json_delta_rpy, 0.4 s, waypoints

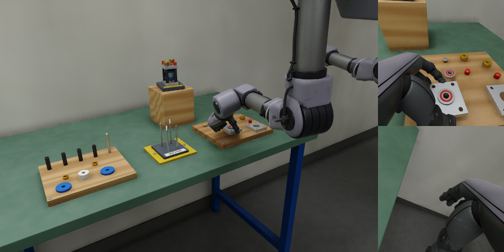R 612 -204 945, 4 -22 -97, 99 -12 7, 96, tips 15 -12 123, 26 105 124, 5 106 125, -16 106 122, -40 102 103. L 464 187 903, 19 -55 -81, -92 -39 5, 38, tips 14 -9 124, 23 -79 126, 5 -45 63, -12 -43 56, -28 -40 51. Base. Camera -494 620 1365, 88 -25 -40, -28 -96 -3

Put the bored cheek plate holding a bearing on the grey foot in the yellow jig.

{"right": {"position": {"x": 0.2, "y": 0.3, "z": 0.0}}, "left": {"position": {"x": -8.2, "y": 127.9, "z": 67.5}, "rotation": {"roll": -0.8, "pitch": -0.2, "yaw": -0.4}, "grip": 0.24, "thumb": {"thumb_x": 4.0, "thumb_y": -22.9, "thumb_z": -3.0}, "index": {"index_x": -1.9, "index_y": 22.3, "index_z": -4.8}, "middle": {"middle_x": 0.0, "middle_y": 0.3, "middle_z": 0.1}, "ring": {"ring_x": 0.2, "ring_y": 0.9, "ring_z": 0.6}, "little": {"little_x": 0.2, "little_y": -0.1, "little_z": -0.1}}, "base": {"forward": -0.2, "left": 0.1, "turn_left": 0.0}}
